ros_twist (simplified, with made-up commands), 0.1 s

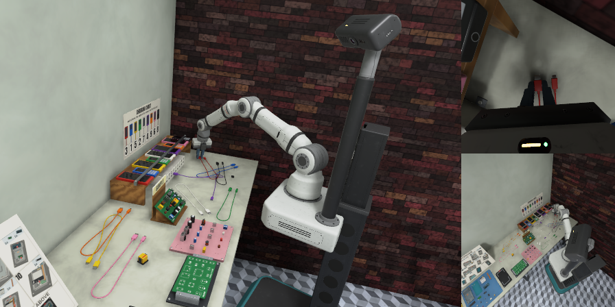R 762 -264 820, 16 -13 -98, -65 -76 0, 15. Base. Camera -156 1207 1549, 40 -84 -37, -87 -47 12

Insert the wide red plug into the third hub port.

twist: {linear: {x: 0.002, y: 0.006, z: 0.211}, angular: {x: 0.00, y: 0.00, z: 0.00}}
gripper: {position: 0.000}
cmd_vel: {linear: {x: 0.000, y: 0.000}, angular: {z: 0.00}}
